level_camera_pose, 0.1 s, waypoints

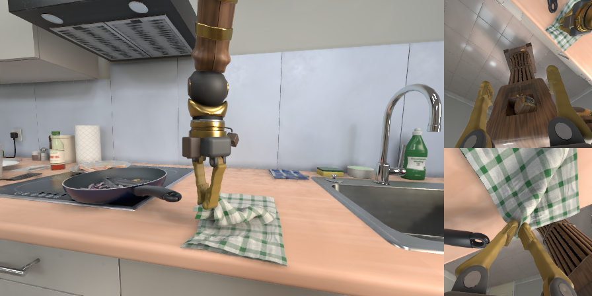R -26 130 330, 0 100 0, 61 -1 -79, 3. L -145 -144 143, 0 100 0, 75 1 66, 100. Camera 1098, 0 9 100, 100 -1 0
R494532333500600500561499421003 L464464286500600500575501566100

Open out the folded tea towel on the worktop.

R496527335500600500561500421006
